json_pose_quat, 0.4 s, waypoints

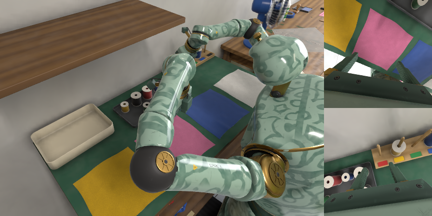R 649 -228 916, 51 -17 -84, -30 -95 1, 61. L 453 165 949, 0 0 -100, 0 -100 0, 110. Base. Camera 229 608 1480, 38 -61 -69, -85 -53 0
{"right": {"position": [0.649, -0.228, 0.916], "rotation": [0.046, 0.948, -0.146, 0.278], "gripper": 0.061}, "left": {"position": [0.453, 0.165, 0.949], "rotation": [0.000, -1.000, 0.000, 0.000], "gripper": 0.110}, "base": [0.000, 0.000, 0.000]}

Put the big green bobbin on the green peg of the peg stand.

{"right": {"position": [0.659, -0.157, 0.901], "rotation": [0.038, 0.951, -0.118, 0.282]}}
